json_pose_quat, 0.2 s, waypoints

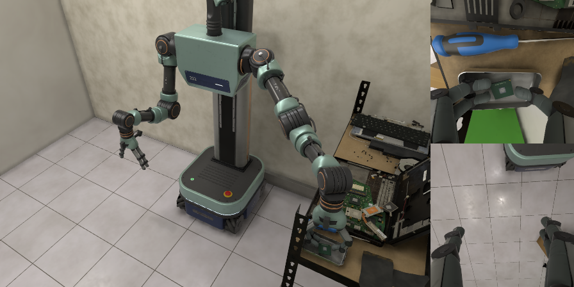R 433 -237 560, 0 0 -100, 0 100 0, 126, tips 0 -75 146, 12 74 147, -12 74 147. L 574 682 717, 16 12 -98, -1 99 12, 35, tips 0 27 130, 12 -25 131, -12 -25 131. Camera 1206 705 1537, -67 -42 -61, -51 86 -2
{"right": {"position": [0.433, -0.237, 0.560], "rotation": [0.001, 0.000, 1.000, -0.001], "gripper": 0.126, "thumb": [0.000, -0.075, 0.146], "index": [0.012, 0.074, 0.147], "middle": [-0.012, 0.074, 0.147]}, "left": {"position": [0.574, 0.682, 0.717], "rotation": [0.078, 0.002, 0.995, 0.062], "gripper": 0.035, "thumb": [0.000, 0.027, 0.130], "index": [0.012, -0.025, 0.131], "middle": [-0.012, -0.025, 0.131]}}

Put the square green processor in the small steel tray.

{"left": {"position": [0.575, 0.681, 0.718], "thumb": [0.000, 0.028, 0.130], "middle": [-0.012, -0.026, 0.131]}}
